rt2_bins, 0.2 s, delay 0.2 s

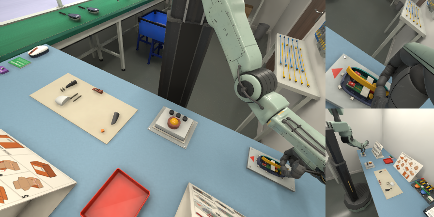R 535 386 58, -2 -3 -100, -90 45 1, 0, tips 22 46 129, 25 63 131, 8 54 78, -14 51 69. Base. Camera 766 -152 621, -64 6 -76, -4 99 11

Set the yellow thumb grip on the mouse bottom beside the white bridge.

0 128 128 128 128 128 128 254 128 128 128 128 128 128 128 128 128 128 128 128 140 128 128
